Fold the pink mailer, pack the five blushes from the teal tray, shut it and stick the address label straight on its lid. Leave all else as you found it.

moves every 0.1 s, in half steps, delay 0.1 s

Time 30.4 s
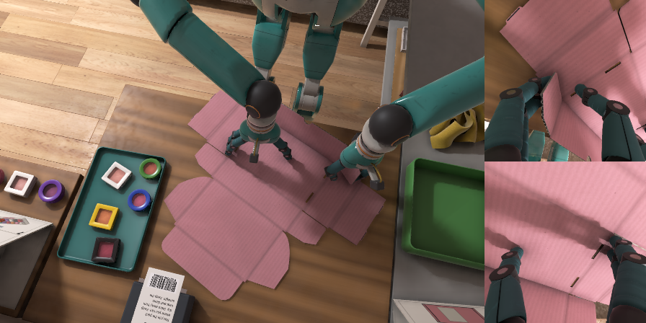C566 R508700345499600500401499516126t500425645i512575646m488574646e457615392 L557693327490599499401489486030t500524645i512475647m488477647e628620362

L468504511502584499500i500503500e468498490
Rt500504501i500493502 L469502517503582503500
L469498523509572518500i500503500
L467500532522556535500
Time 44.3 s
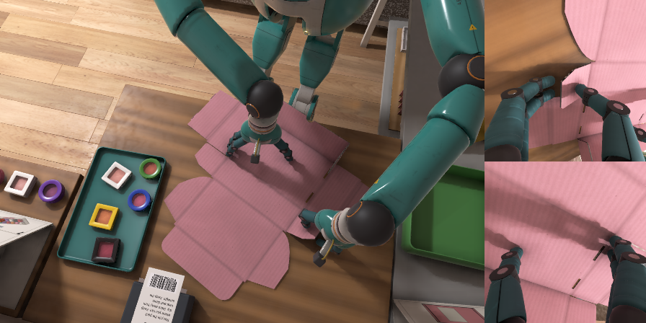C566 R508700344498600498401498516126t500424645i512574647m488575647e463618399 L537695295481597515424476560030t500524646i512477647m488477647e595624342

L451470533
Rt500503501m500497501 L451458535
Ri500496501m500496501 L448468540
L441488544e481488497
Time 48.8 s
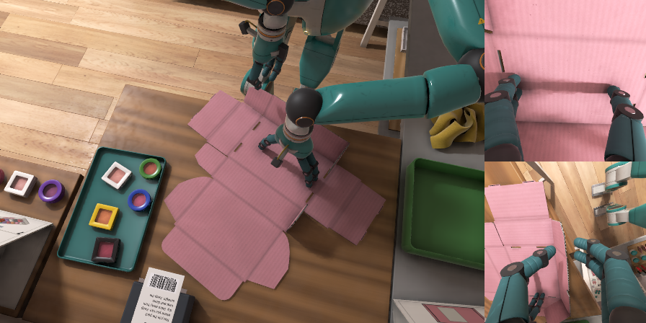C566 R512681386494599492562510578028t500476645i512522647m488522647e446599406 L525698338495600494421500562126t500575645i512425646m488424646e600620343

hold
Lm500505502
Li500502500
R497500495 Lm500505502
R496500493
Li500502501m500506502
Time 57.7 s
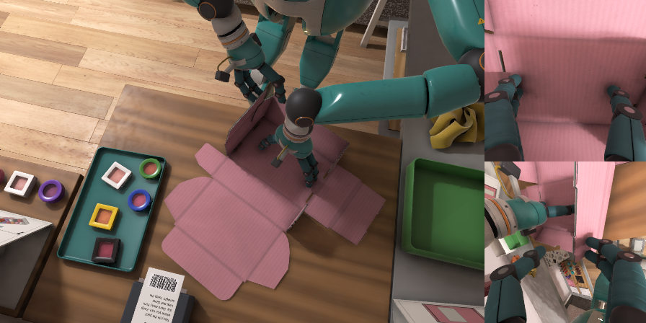C566 R514668365545583467433556549060t500461646i512539647m488538647e433583420 L525698337496600494421500562126t500575645i512426646m488425646e600620342

hold
Ri500497500m500500499 Lt500487505
R489506505t500506500i500499500m500494500 Lm500528507
R460516529503502503500t500512500i500500499m500488500
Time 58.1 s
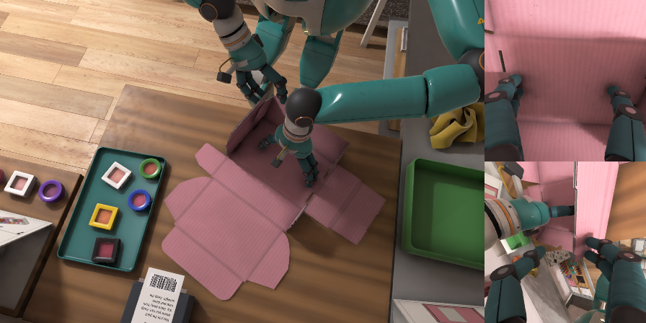C566 R514668364545583467433556549060t500461646i512538647m488538646e433584419 L525698337496600494421500562126t500576645i512426646m488425646e600620342

R432524550506506507500t500512500i500501500m500488501e461494543
R420520557506508507500t500500499i500498500m500501500e455490557
R423504546506506509500t500500499i500494500m500501500e457484560
R433474513509502510500t500506498i500488499m500495498
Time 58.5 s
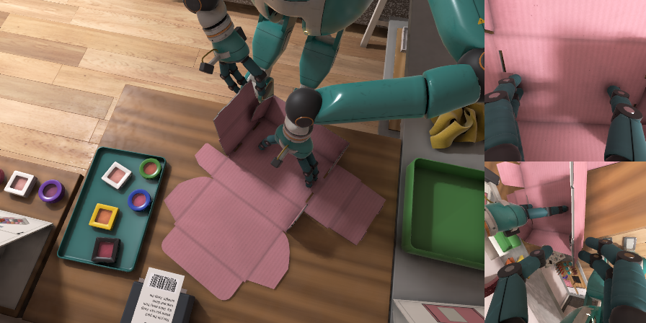C566 R502671374541585467433553553045t500471646i512538647m488528647e425582428 L525698337496600494421500562126t500575645i512426646m488425646e600620342

R440458474512500514500t500509499i500489499
R435468440517498518500t500508499m500493499 Lt500487505
R428488419520498524500t500507498i500494499m500494499
R430506410520500522500t500507498i500493499m500493499 Lm500528506
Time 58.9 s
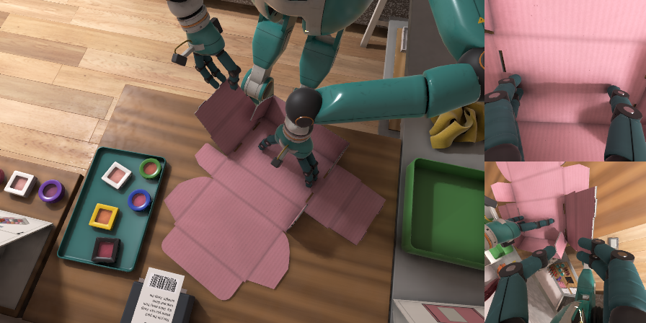C566 R487665371532591474429541557031t500478644i512526646m488524645e422578434 L525698337496600494421500562126t500575645i512426646m488425646e600620343

R438522408515500519500t500497502i500498501m500500501
R450544409509500510500t500501501i500498501m500499501e534546440
R466552422t500494502i500501501m500503501e530546449 Lm500528506
R480536453m500502501e516530473
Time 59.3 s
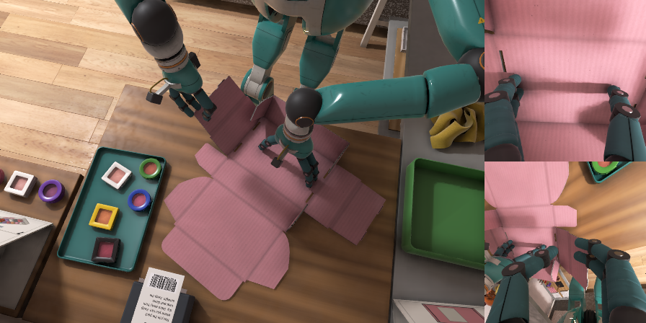C566 R474669353520597485424525561025t500480644i512522646m488521646e429586422 L525698337496600494421500562126t500576646i512426646m488426646e600620343

Re504508493
Lt500487504
Lm500528507
hold
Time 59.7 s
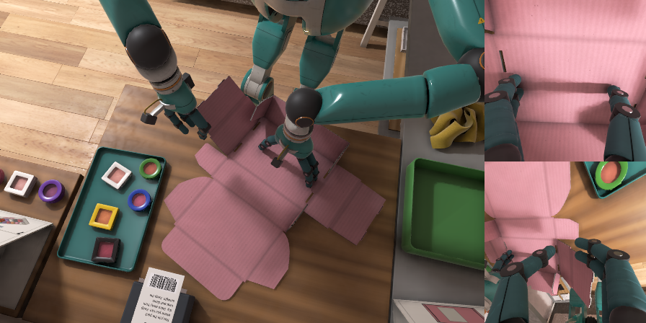C566 R471674347520597485424525561029t500476645i512522646m488523647e431589419 L525698337496600494421500562126t500576646i512426646m488426646e600620343

hold
R500536498
R500570498 Lm500529507
R498586499
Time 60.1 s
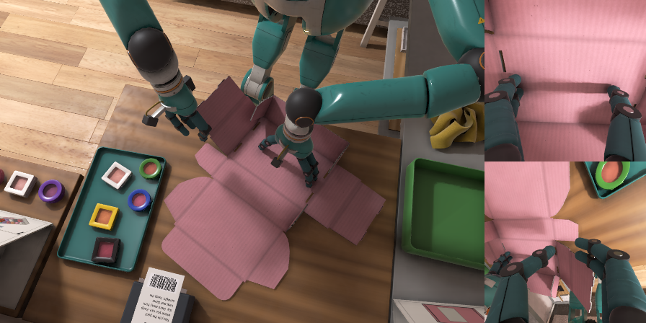C566 R471678347519597485424525561030t500476645i512522646m488523647e431590418 L525698337496600494421500562126t500575645i512426646m488426646e600620343

R498582499
R500576500
R500564498
R500546498
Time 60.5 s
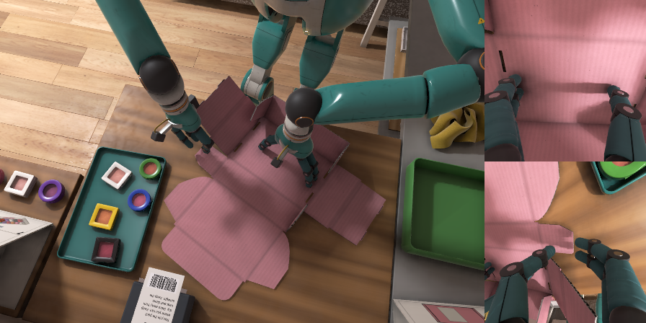C566 R471695348520597485424525561030t500476645i512523646m488523647e432601415 L525698337496600494421500562126t500575645i512426646m488426646e600620343

R500530498
R500516498
R500510498
hold
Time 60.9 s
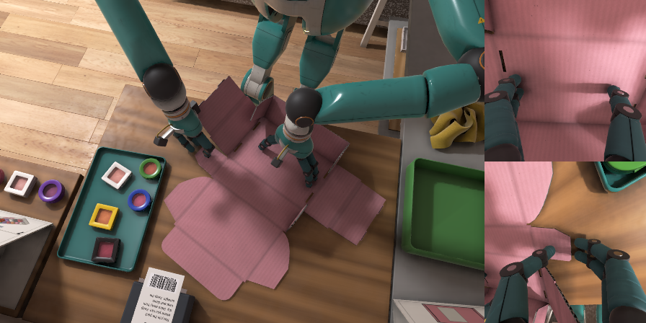C566 R471699348519597485424525561028t500476645i512522646m488522646e432604414 L525698337496600494421500562126t500575645i512426646m488426646e600620343

Ri500502501m500502501
Lt500488504m500529507
R501508498500500500500m500503501
Ri500503502
Rm500503502
Ri500503502m500503502
R505508495
R510508491m500503501
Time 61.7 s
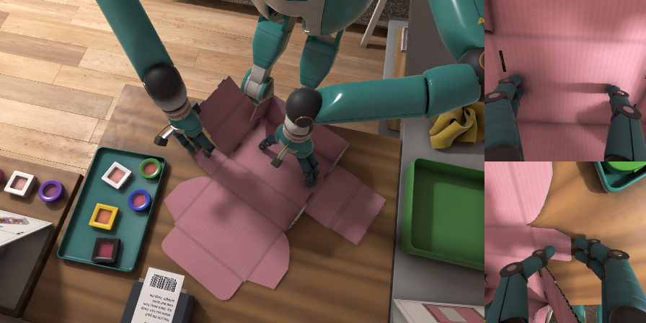C566 R471699348519597484424524561029t500476645i512522646m488522646e433604414 L525698337496600494421500562126t500575645i512426646m488426646e600620343

R514508490i500503501m500503501
R514508490 Lm500530507
R515508492
R512508491
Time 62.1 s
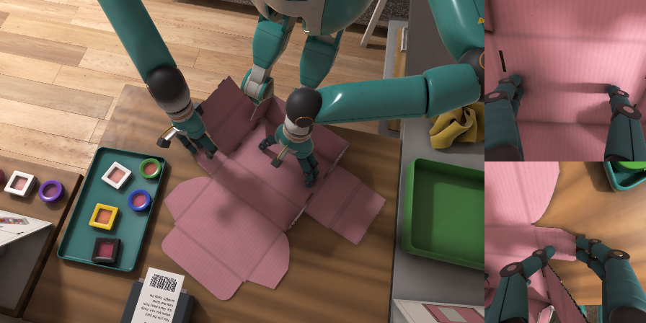C566 R473699346518597485424524561031t500476645i512524647m488524647e434604413 L525698337496600494421500562126t500575645i512426646m488426647e600620343

R510508491
R512510491m500499500
R514510490i500498500
R514510488i500496500m500496500
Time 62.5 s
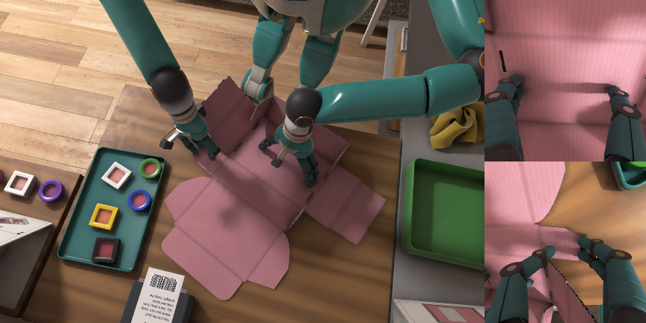C566 R474699345518597485424523561034t500476645i512527647m488528647e436605412 L525698337496600494421500562126t500575645i512426646m488426647e600620343

Ri500494500m500494500
R512512491i500493499m500492499
Ri500491499m500490499
Ri500490499m500489499
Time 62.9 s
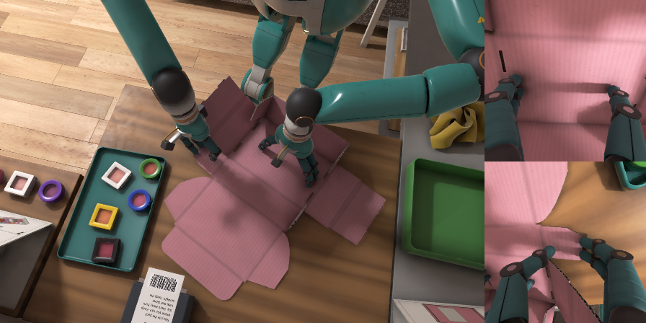C566 R475698345517597485424523561036t500476645i512529647m488529647e436605411 L525698337496600494421500562126t500575645i512426646m488426646e600620343

Ri500489499m500488499
R511508493i500488498m500487498
R512504491i500487498m500486498 Lt500489504
R512502491m500486497
R512498491i500487497m500486497
R512496491i500486497m500485497
